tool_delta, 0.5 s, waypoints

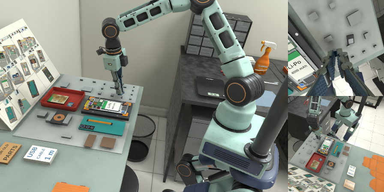R -45 577 918, 18 98 5, 33 -11 94, 7. Base. Camera 1444, 6 55 83, 99 -11 0

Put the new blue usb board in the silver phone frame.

R493494489501505497497 B500500500
